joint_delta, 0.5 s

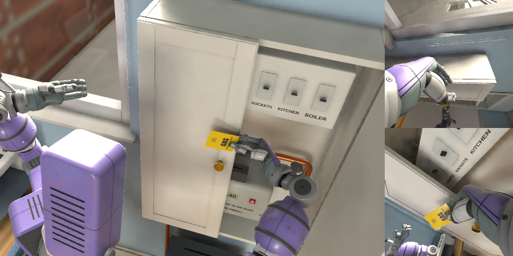R joints 112 0 -37 38 -54 79 -153, 548 127 321, -76 65 -1, 65 76 0, 0, tips 18 50 122, 21 61 124, 4 58 126, -15 126 113. L joints 36 69 95 122 102 -99 136, 215 416 431, 70 -62 37, -72 -58 39, 26, tips 15 -26 124, 20 -67 126, 4 -67 125, -13 -67 122. Torso joints 434. Camera 42 -436 1031, 41 63 -66, 87 -49 7

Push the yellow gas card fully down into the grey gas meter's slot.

R450588508677517539562500t498503496i499488496m499500499r500498502 L500499499499499501499501t500500500i500501500m500500500r500501499
